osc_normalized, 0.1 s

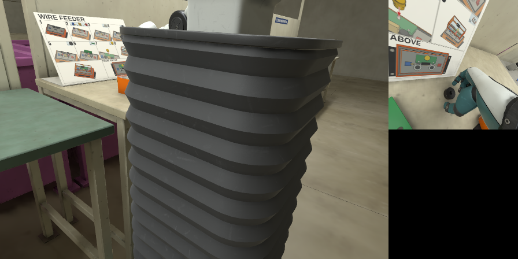R 649 -380 872, 0 0 -100, 77 -64 0, 31, tips 15 15 124, 15 79 126, 7 43 74, -10 40 66, -21 39 59. Base. Camera -278 434 1089, 55 -74 -38, -79 -61 6

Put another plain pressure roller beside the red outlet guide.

[-0.001, -0.001, -0.004, 0.000, 0.000, 0.000, 0.34, 0.000, 0.000, 0.000, 0.000, 0.000, 0.000, 0.000, 0.000, 0.000, 0.000, 0.000, 0.000, 0.000, 0.000, 0.000, 0.000, 0.000, 0.000]
